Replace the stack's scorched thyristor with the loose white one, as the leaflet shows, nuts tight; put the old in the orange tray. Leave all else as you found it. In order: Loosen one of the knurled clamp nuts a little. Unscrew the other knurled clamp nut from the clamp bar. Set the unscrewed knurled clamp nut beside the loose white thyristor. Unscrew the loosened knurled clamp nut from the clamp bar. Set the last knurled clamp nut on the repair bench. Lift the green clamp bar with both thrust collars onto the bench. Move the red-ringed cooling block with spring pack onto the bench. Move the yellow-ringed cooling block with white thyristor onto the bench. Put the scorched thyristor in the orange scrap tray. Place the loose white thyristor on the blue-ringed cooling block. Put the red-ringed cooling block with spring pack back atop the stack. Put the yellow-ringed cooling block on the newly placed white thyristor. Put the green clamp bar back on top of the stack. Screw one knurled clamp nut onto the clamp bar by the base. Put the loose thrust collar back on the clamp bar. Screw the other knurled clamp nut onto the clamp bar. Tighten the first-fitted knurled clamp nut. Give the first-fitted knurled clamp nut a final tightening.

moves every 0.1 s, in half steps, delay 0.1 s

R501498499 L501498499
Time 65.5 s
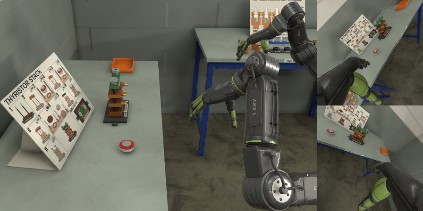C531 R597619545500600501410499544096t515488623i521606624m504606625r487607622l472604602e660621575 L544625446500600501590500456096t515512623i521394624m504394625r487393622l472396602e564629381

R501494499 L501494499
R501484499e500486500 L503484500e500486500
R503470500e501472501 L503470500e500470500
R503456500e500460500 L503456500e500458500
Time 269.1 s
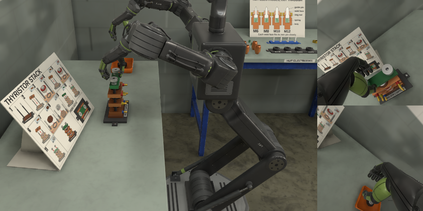C531 R455630638500600500400500497042t515518624i521575625m504575625r487576621l473578609e534602689 L455638549500600507600500499034t514478624i521428625m504429625r488428622l472425610e494576469

L493496455493500501500r500499500
L502498459484500501500
L513498479482500501500
L521498499482500501500t492493499e498472532
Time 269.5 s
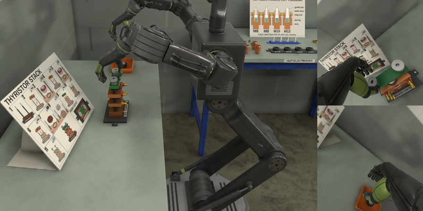C531 R455630638500600499400500497042t515518624i521575625m504575625r487576621l473578609e534602689 L455638542500600500600500499042t520485625i521428625m504428625r488427622l472425610e496576466

L518498507487500501500t494492499
Lt497496500
Lt501500500
hold
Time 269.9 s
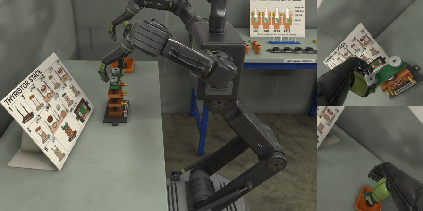C531 R455630638500600500400500497042t515518624i521575625m504575625r487576621l473578609e534602689 L457638542500600493600500499034t512478624i521428625m504428625r488427622l472425610e496572471

L504498499501500499500t503501500
L511498500508500500500
L520498503516500499500
L519498517518496499500
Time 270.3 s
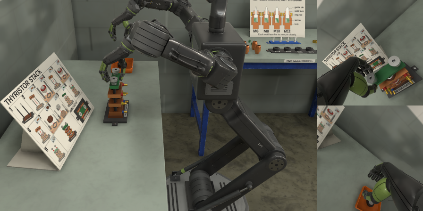C531 R455630638500600500400500497042t515518624i521575625m504575625r487576621l473578609e534602689 L459638543500600499600500499037t515479624i522427625m504426625r488427622l472425610e496573468

L515500530517494500500m500502500
L508500540511494500500i499502500m500505500
L499500540506494500500i499500500m500507499
L483500517501494499500m500506499
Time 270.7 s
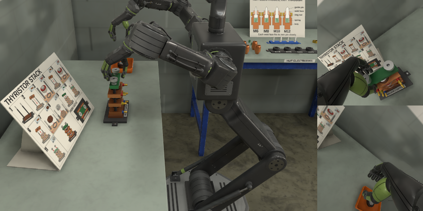C531 R455630638500600500400500497042t515518624i521575625m504575625r487576621l473578609e535602689 L459638550500600507600500504036t515479624i521428625m504427626r487423622l472425610e494574472

L469500491500492500500m500501499r501506499
L471500467500492500500m500499500
L483498456500492500500r499500500e513502473
L495498452501492501500r500499500e519498468
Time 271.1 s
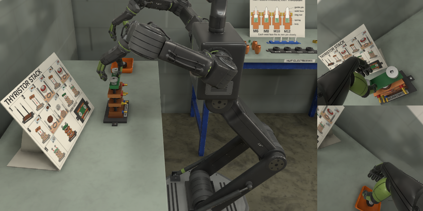C531 R455630638500600500400500497042t515518624i521575625m504575625r487576621l473578609e534602689 L454638546500600507600499510036t517479624i521428625m504428625r488428621l472425610e494576470

L508498454501492501500r500499500
L521498458499492501500t493497500
L530498468497494500500t491493499
L533498491500494500500t494492499
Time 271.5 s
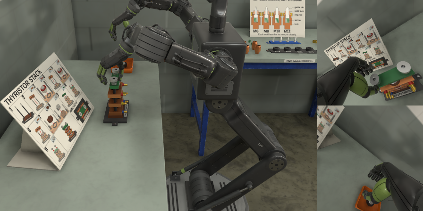C531 R455630638500600500400500497042t515518624i521575625m504575625r487576621l473578609e534602689 L457638538499600507599500515037t515480624i521428625m504428625r488427621l472425610e498575464

L531498512500492500500t499498500
L519498529500492500500t501500500
L506498538500494500500t502502500i501503500
L498500544500494500500
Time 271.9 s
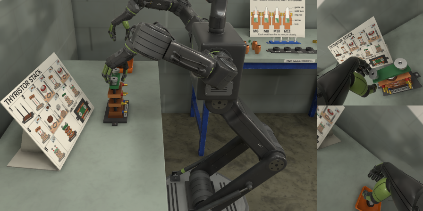C531 R455630638500600500400500497042t515518624i521575625m504575625r487576621l473578609e534602689 L460638542498600507598500522040t514478624i520421626m503425626r488427621l472425610e496573469

L495500547500494500500i501509499
L493500545500496500500i500507499m501507499e482492551
L491500537501496499500i500501500m501508499r500502500
L479498509501494499500i500499500m501506498r501506500
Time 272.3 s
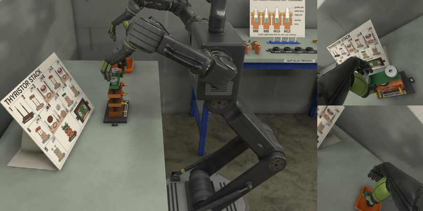C531 R455630638500600500400500497042t515518624i521575625m504575625r487576621l473578609e534602689 L458638550498600507597501525035t515479624i521430625m504427626r487422622l472425610e493572477

L471498481500492500500i500498500m500501499r501507499
L477498461500492500500m500499500
L491500453500492500500m500498501r500500499
L507500452500492500500r500499500
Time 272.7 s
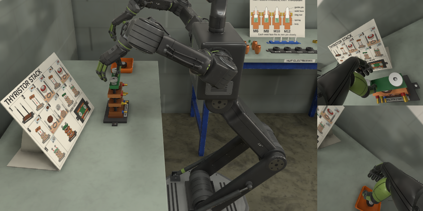C531 R455630638500600500400500497042t515518624i521575625m504575625r487576621l473578609e534602689 L453638545498600507595500531036t516480624i521428625m504429625r488429621l472425610e493573475

L518498455500492500500
L529498464499492501500t493496500e518492475
L536500477499494501500t492492499e514486492
L534498498500494500500t495493499
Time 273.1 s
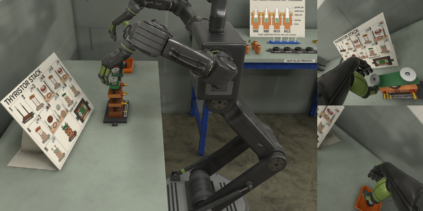C531 R455630638500600500400500497042t515518624i521575625m504575625r487576621l473578609e534602689 L458638538497600507593500536036t514480624i521428625m504428625r488428621l472425610e496572470

L528498518500492500500t500498500
L511498531500492500500t502501500
L498498538500494500500
L488498542500494500500t501501500i501507500
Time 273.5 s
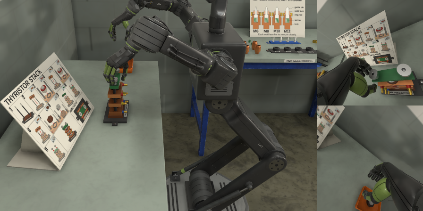C531 R455630638500600500400500497042t515518624i521575625m504575625r487576621l473578609e534602689 L460638543496600506591501542040t515478624i521421626m504426626r488428621l472425610e494571476

L486498544501494499500i501509499
L484500541501496499500m501506499
L481500532501496499500i500501500m500508498r500502500
L477498505501494501500i499498500m500506498r501506500
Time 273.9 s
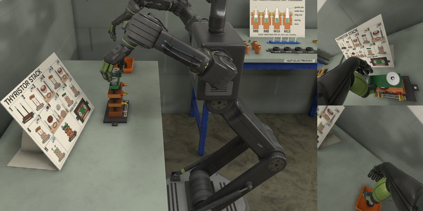C531 R455630638500600500400500497042t515518624i521575625m504575625r487576621l473578609e534602689 L456638550497600506589500546035t515479624i522430625m504428625r487422622l472425610e491571485

L475498477501492501500m500501500r501507499
L485498456500492500500m500499500r500503499e508500473
L501500452500492500500m500498501r499500500e512496469
L517498454501492501500r500498500e515496466
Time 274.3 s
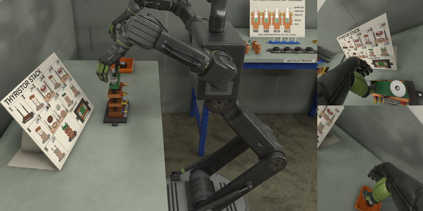C531 R455630638500600500400500497042t515518624i521575625m504575625r487576621l473578609e534602689 L452638544496600506586500551036t516479624i521428625m504428625r487429621l472425610e492572481

L526498458500492500500e515496469
L536500468499492499500t493496500
L540500484497494500500t491492500
L534498506500494500500t494492499
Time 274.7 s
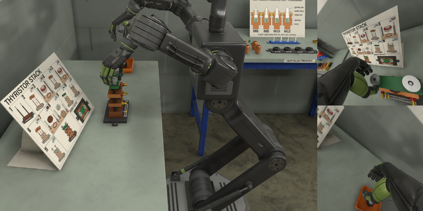C531 R455630638500600500400500497042t515518624i521575625m504575625r487576621l473578609e534602689 L459638538496600506583500556036t515479625i521428625m504428625r488427621l472425610e494570476

L523498525500494500500t499499500
L504498533500492500500t502501500
L488498537500494500500
L479498539500494500500i502507500
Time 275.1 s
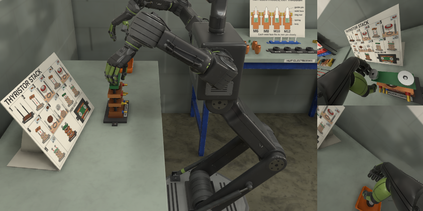C531 R455630638500600500400500497042t515518624i521575625m504575625r487576621l473578609e534602689 L460638542496600506580500560038t514478624i520421625m504428625r488427621l472425610e493569481

L476498539501494501500i502509500
L475498535503494500500i501507500m501506499
L474498528503494500500i500501500m501509498r500502500
L476498501500494500500i499498500m500506498r501506500e497502508
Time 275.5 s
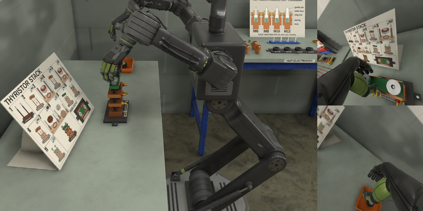C531 R455630638500600500400500497042t515518624i521575625m504575625r487576621l473578609e534602689 L454638550495600506576500565034t515478624i522430625m504428625r487422622l472425610e490571491

L479498470500494500500m500501500r501507500e503500483
L494498453501494501500e509498466
L511498451500492500500m500498501r500501500
L525498460496492496500r500499500
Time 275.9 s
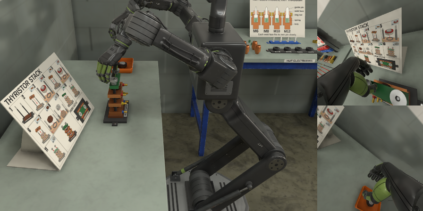C531 R455630638500600500400500497042t515518624i521575625m504575625r487576621l473578609e534602689 L452638543495600505573500568036t517479625i521428626m504429625r488429622l472425610e491571485

L530498471490492490500m500499500
L527498494488494487500t491497499
L518496513487494490500t488494499
L508496514493496493500t491493499
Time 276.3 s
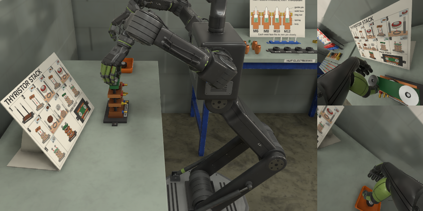C531 R455630638500600500400500497042t515518624i521575625m504575625r487576621l473578609e534602689 L457638541502600498569500572037t515480624i521428626m504428625r488427622l472425610e491570488

L504498507t497497500
Lt502500500
hold
Lt503501500
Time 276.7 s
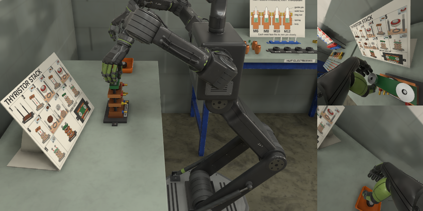C531 R455630638500600500400500497042t515518624i521575625m504575625r487576621l473578609e534602689 L457638542504600497569500573035t514478624i521428626m504428625r488427622l472425610e491570490

hold
L501500499t501495500i500506500m500505500r500506500l500504500
L500500497
L500500497i500506500m500505500r500506500l500504500
Lt500501500i500500499m500505500r500506500l500505500
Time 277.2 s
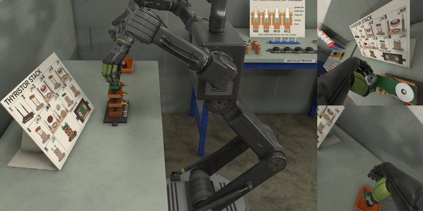C531 R455630638500600500400500497042t515518624i521575625m504575625r487576621l473578609e534602689 L457638542504600497569500573029t515476625i521431626m504432625r488433622l472428610e490570490

L501500499m500505500r500506500l500505500
Lt501492499i500506499m500502499l501507500
Lt502476493i500514497m500505497
Lt502473491i500515496m500505497
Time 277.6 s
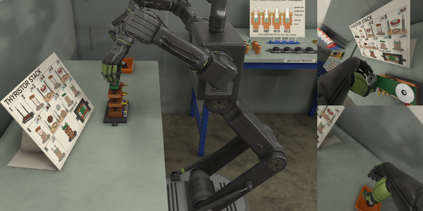C531 R455630638500600500400500497042t515518624i521575625m504575625r487576621l473578609e534602689 L457638542504600497569500573028t515476625i521432625m504434626r488439622l472435610e490570490

L501498499499508501500t503471490i499516495m501507497
L501498499499520501500t504470489i499518494m501509497
L502498496500542500500t504469488i499519494
L502498496501566499500t504467486i499521493m501510496e513502444
